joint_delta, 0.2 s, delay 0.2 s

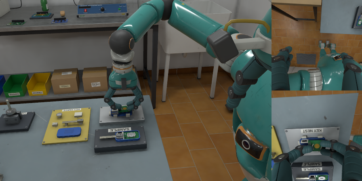R joints 129 85 -93 120 104 -80 -121, 453 -238 30, 1 1 -100, -100 -2 -1, 17, tips 0 -18 129, 12 16 130, -12 16 131. L joints 164 86 -76 114 -37 115 -13, 301 219 310, 0 0 -100, 0 -100 0, 126, tips 0 75 145, 12 -74 147, -12 -74 147. Torso joints 355. Base. Camera 467 421 507, -7 -85 -53, -100 9 -2

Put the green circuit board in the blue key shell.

R495493500485516496489485t500505497i500498499m500497499 B500500500
